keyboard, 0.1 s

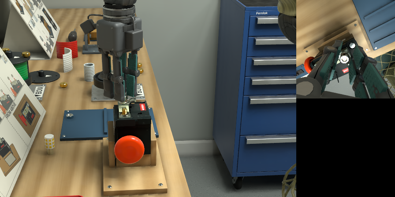R -56 368 958, 0 100 0, 64 0 77, 25. Camera 525, 0 38 93, 100 0 0

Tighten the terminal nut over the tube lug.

> a3 s1 q11
